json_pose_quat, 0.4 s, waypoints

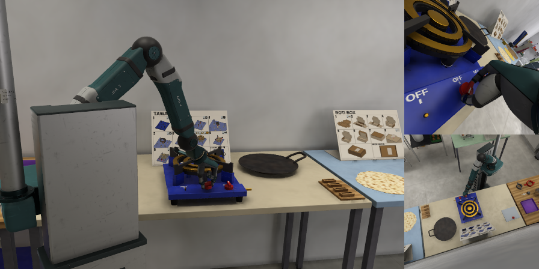R 103 -529 898, 0 0 -100, 5 -100 0, 17, tips 15 24 124, 15 68 125, 7 45 63. Base. Camera -970 248 1464, 79 -55 -26, -56 -83 3
{"arm": {"position": [0.103, -0.529, 0.898], "rotation": [0.002, 1.000, 0.027, 0.000], "gripper": 0.017, "thumb": [0.015, 0.024, 0.124], "index": [0.015, 0.068, 0.125], "middle": [0.007, 0.045, 0.063]}, "base": [0.000, 0.000, 0.000]}

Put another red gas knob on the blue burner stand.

{"arm": {"position": [0.104, -0.529, 0.895], "rotation": [0.002, 1.000, 0.028, 0.001], "gripper": 0.003, "thumb": [0.017, 0.041, 0.120], "index": [0.018, 0.050, 0.120], "middle": [0.007, 0.045, 0.062]}}
